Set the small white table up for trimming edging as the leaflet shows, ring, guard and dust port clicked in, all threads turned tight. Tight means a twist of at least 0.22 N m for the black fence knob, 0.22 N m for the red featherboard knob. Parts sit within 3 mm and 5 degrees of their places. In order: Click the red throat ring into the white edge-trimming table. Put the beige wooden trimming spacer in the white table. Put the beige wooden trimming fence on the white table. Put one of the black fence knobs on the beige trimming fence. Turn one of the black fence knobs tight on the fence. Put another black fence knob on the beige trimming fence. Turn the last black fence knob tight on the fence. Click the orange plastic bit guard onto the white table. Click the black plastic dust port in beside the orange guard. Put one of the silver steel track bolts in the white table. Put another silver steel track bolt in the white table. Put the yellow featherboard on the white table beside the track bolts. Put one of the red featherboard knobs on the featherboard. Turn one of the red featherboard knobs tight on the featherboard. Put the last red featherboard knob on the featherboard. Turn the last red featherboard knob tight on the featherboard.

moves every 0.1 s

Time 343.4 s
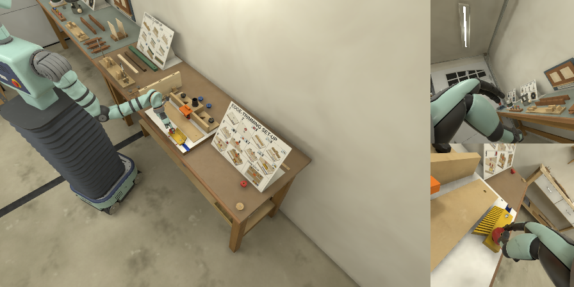C552 R435779494493599511553513416000t527565579i527598600m505534554e356736481 L169734635524561576526571435061t512497604i518424605m504424605e185727518

R483498506i495497502
R484498512i496494502
R487499517i498493503
R494500521i501497501
R503500522i502499500
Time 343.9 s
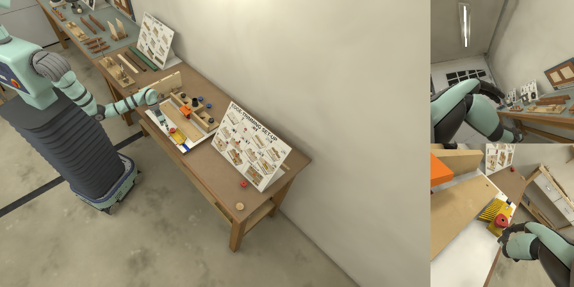C552 R428779501493599511553513416000t527565579i522593602m505534554e350738485 L168734635524561576526571434061t512497604i518424605m504424605e185727518

R514500516e516495509
R522499507
R522499496
R517499487
R510498483
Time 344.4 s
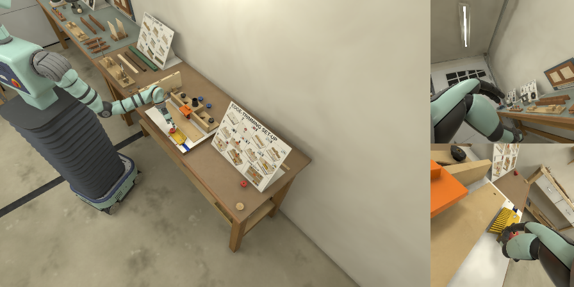C552 R437780503493599511552513416000t527565579i524592602m505534554e359734487 L169734635524561576526571434061t512497604i518424605m504424605e185727518

R504498482
R498499482
R493500483i498504499
R488500486i497505499
R484499491i495501500
